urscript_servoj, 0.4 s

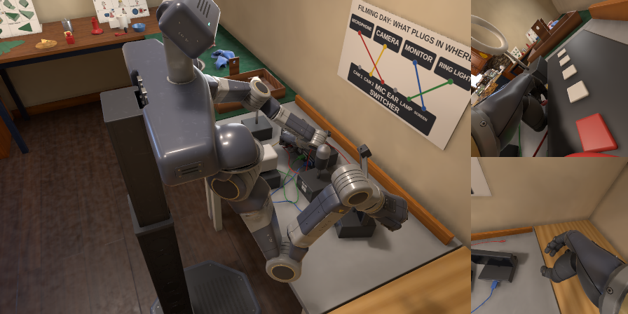R joints 43 32 -10 123 25 -111 30, 443 -329 318, 24 35 -90, 82 -57 0, 29, tips 15 25 124, 23 69 126, 6 69 125, -10 40 66, -21 39 60. L joints 9 62 -110 33 52 -98 137, 526 296 23, -11 29 -95, 15 -94 -31, 0, tips 15 -35 106, 19 -55 108, 7 -45 62, -10 -43 56, -22 -42 51. Torso joints 687. Base. Camera -101 -713 1011, 26 70 -67, 93 -36 -1
servoj([0.7445, 0.5524, -0.1803, 2.1494, 0.4407, -1.9356, 0.5254]) # right
rq_move(178) # right
set_thumb([0.015, 0.025, 0.124]) # right
set_index([0.023, 0.069, 0.126]) # right
set_middle([0.006, 0.069, 0.125]) # right
set_ring([-0.010, 0.040, 0.066]) # right
set_little([-0.021, 0.039, 0.060]) # right
servoj([0.1489, 1.0862, -1.9201, 0.5809, 0.9117, -1.7096, 2.3968]) # left
rq_move(254) # left
set_thumb([0.015, -0.035, 0.106]) # left
set_index([0.019, -0.055, 0.108]) # left
set_middle([0.007, -0.045, 0.062]) # left
set_ring([-0.010, -0.043, 0.056]) # left
set_little([-0.022, -0.042, 0.051]) # left
set_torso([0.687])
set_base([0.000, 0.000, 0.0000])

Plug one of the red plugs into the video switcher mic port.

servoj([0.7434, 0.5528, -0.1813, 2.1462, 0.4392, -1.9335, 0.5255]) # right
servoj([0.1335, 1.0856, -1.9144, 0.5498, 0.9124, -1.6995, 2.3804]) # left
rq_move(255) # left
set_thumb([0.017, -0.045, 0.101]) # left
set_index([0.021, -0.043, 0.100]) # left
set_ring([-0.010, -0.042, 0.056]) # left
set_little([-0.022, -0.042, 0.050]) # left
set_base([0.000, 0.000, 0.0001])
